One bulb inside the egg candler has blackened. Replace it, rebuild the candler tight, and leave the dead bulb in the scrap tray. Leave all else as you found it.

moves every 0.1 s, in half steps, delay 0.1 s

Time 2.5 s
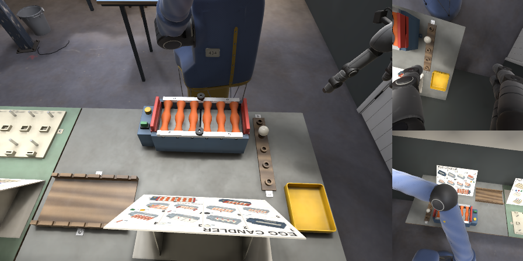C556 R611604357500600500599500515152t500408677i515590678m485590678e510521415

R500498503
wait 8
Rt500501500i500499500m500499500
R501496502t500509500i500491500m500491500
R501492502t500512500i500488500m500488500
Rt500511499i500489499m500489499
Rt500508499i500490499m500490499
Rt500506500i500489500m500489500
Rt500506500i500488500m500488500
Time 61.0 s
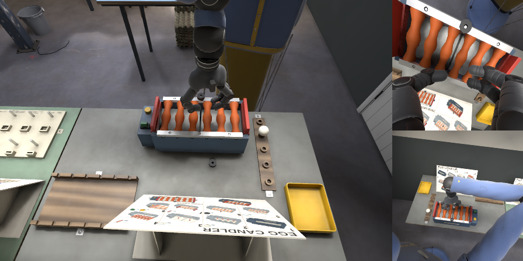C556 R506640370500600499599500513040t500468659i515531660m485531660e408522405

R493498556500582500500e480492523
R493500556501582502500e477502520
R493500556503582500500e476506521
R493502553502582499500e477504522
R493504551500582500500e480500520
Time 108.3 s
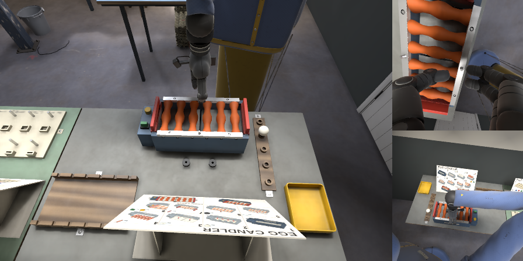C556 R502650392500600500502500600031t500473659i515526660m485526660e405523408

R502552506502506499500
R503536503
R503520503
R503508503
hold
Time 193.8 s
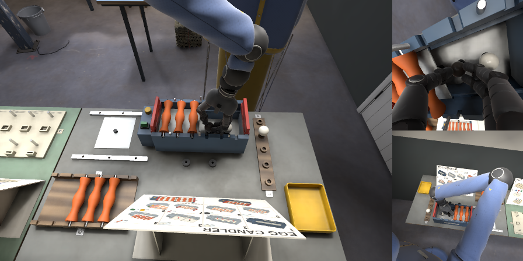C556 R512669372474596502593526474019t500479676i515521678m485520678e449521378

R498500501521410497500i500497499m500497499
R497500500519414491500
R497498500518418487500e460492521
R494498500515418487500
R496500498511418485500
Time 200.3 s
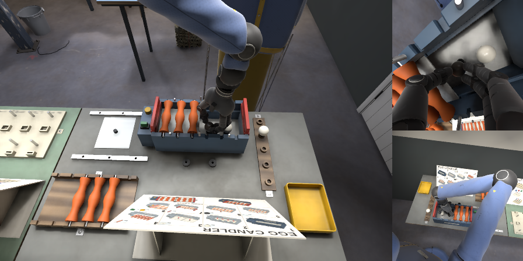C556 R512668372475597503589524461020t500478676i515520678m485520678e446522380

R501500502522406504500e534482494
R498500501521410500500
R497500503519412494500
R496498501519416489500t500503499e459492520
R494498500517418486500
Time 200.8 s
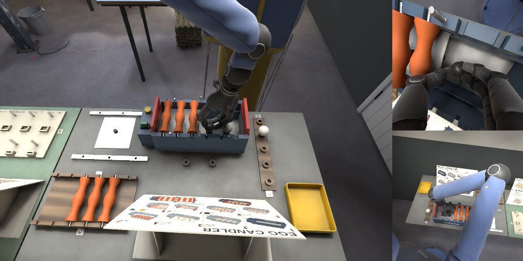C556 R511668372477597499586520546019t500479676i515520678m485521678e447517381

R494500500514418485500e443496528
R497500500511416485500
R499500498511414488500m500494498e450498525
R500500500509412492500
R503500500509408498500e492490509
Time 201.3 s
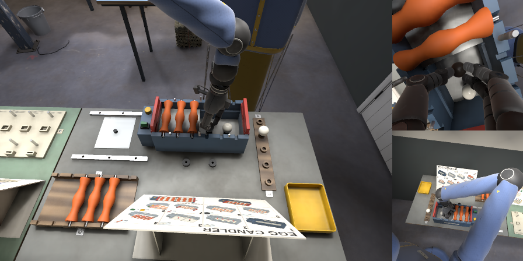C556 R511668371490599497526505597017t500481675i515521678m485521678e436515388

R504502499511404506500
R507502499515402514500e557480480
R510502499518400521500t500499501i500497499
R511504501521402524500e606478467
R513506502525404526500e620480468
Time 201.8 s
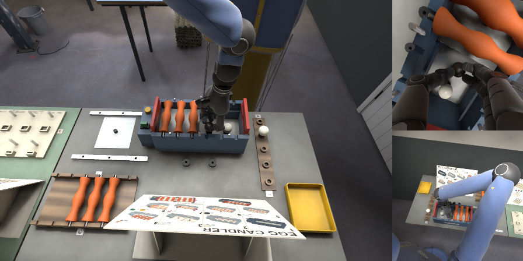C556 R512668371480598499445490583015t500482674i515519677m485521678e454508383

R511508504531404524500e613486471
R508508503535404520500e595492479
R504506502536408511500t500498501m500496499e565494489
R501504502534412502500
R498504501527430498500
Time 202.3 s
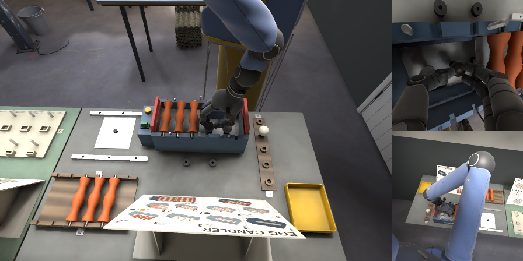C556 R513668372465594502406465495016t500482674i515521678m485520678e475503379

R498504501514466498500
R500504500504492499500
hold
hold
R503500500498502501500i500499499m500498499
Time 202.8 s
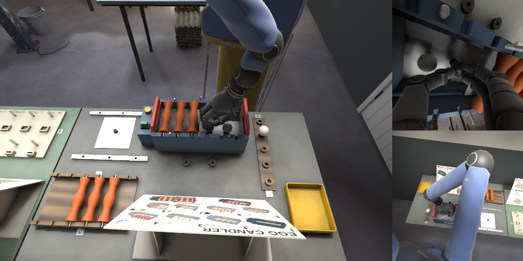C556 R513668372466594503408467478016t500482674i515520678m485520678e475502379

R504498499498506501500i500499500m500499500
R504496499494514502500t500499500i500501500m500501500
R506494500489526502500
R504494502477550501500e493506498
R501496502469576501500t500499500m500502500
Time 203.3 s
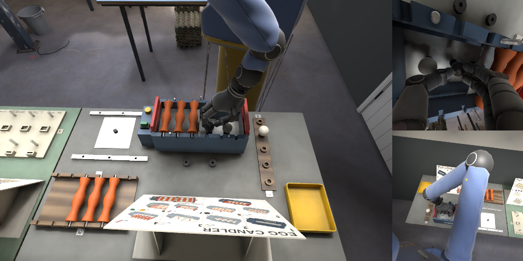C556 R514667371465594502406465503018t500481675i515521678m485521678e475503379

R498496501467588492500t500498501
R496496501466590485500t500497501e415516512
R493496501469592479500t500497501i500501500
R493496501473596475500t500498501e382524528
R491494502479596476500
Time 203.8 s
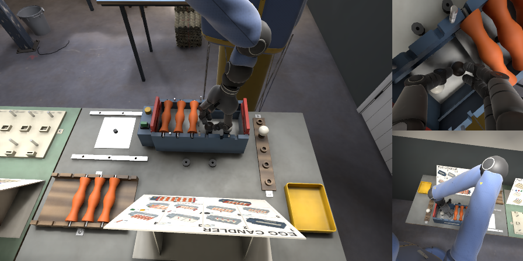C556 R512667371482598499451492587023t500477676i515522678m485522678e452507383

R493496501480596477500
R496498501486596483500e419530525
R498498501488596489500
R503498500490592498500e483518502
R504498502491588505500
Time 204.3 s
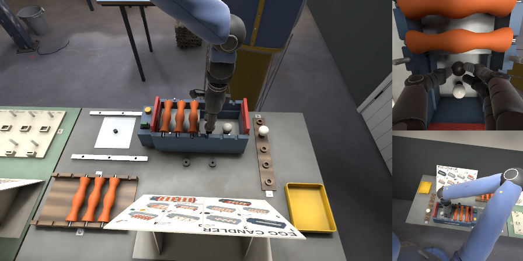C556 R511667371491600497530505595023t500477676i515522678m485522678e435514388

R507498502491584511500e520526477
R507498502491582513500
R506500500489582515500
R508500501486582517500
R508500501483582517500e555508471
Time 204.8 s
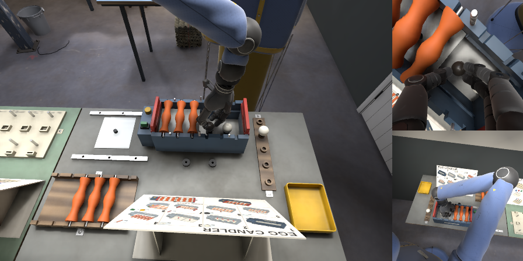C556 R511667371477597500588520544023t500477676i515522678m485522678e445519381

R507498502481586511500
R504498502477588507500
R500498503477592501500e482520500
R500498503478594493500
R497500503478596487500e432526522
